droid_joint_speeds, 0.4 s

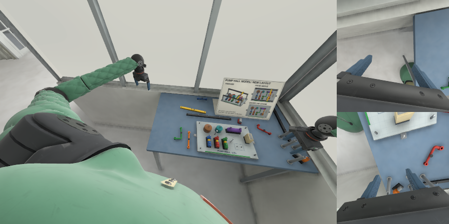R joints 84 68 -105 110 80 -71 -68, 679 -425 141, 0 0 -100, 93 38 0, 70. L joints 19 68 -22 105 70 -94 21, 658 589 170, 0 0 -100, 0 -100 0, 110. Torso joints 800. Base. Camera 127 39 753, 54 31 -78, 50 -87 0

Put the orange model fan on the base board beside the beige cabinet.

[0.10, 0.10, -0.07, -0.36, 0.18, 0.03, -1.54, 0.36, 0.01, 0.00, 0.00, 0.00, 0.01, -0.01, 0.00, 0.00, -0.008, 0.000, 0.000, 0.000]
